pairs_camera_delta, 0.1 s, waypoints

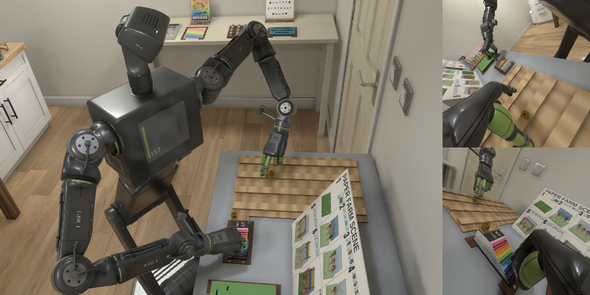R 45 308 1252, 34 51 79, 86 -51 -4, 0, tips 21 44 80, 17 48 125, 6 44 74, -10 40 66, -22 38 60. L 189 65 1499, 7 78 63, 50 -57 65, 96, tips 15 12 123, 24 -106 124, 6 -106 125, -10 -40 66, -21 -39 60. Base. Camera 1069, -7 -78 -63

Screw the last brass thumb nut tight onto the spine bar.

R: position x=+0 y=+0 z=+0 rotation rx=+0.1 ry=+0.0 rz=+0.0 thumb thumb_x=+0 thumb_y=+0 thumb_z=+0 index index_x=+0 index_y=+1 index_z=+0 middle middle_x=+0 middle_y=+0 middle_z=+0 ring ring_x=+0 ring_y=+0 ring_z=+0 little little_x=+0 little_y=+0 little_z=+0 | L: position x=+0 y=+3 z=+2 rotation rx=+0.0 ry=+0.7 rz=-0.5 grip=-19 thumb thumb_x=-1 thumb_y=-16 thumb_z=+1 index index_x=+0 index_y=+12 index_z=+1 middle middle_x=+0 middle_y=+13 middle_z=+0 ring ring_x=+0 ring_y=+0 ring_z=+0 little little_x=+0 little_y=+0 little_z=+0 | base forward=+1 left=+0 turn_left=+0.0
